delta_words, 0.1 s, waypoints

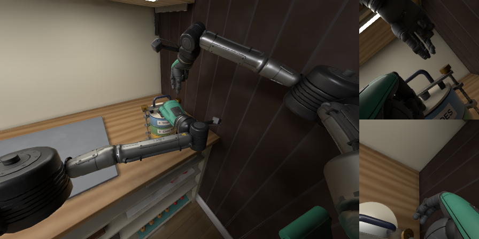R -1 213 520, 0 100 0, -26 0 97, 30, tips 15 24 125, 24 69 126, 6 70 125, -10 40 66, -22 39 59. L -32 296 435, -36 71 61, 37 71 -61, 0, tips 22 -44 80, 17 -50 125, 6 -44 74, -10 -40 66, -23 -39 59. Base. Camera 461, 3 59 81, 100 -5 0

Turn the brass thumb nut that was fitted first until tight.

R left 20 up 9 near 10 ccw 16 open 1t499500499i500500500m499500500r500500499l500500500 L left 2 down 4 away 2 ccw 1t501500501i500498500m500500500r499500501l500500500 B500500500
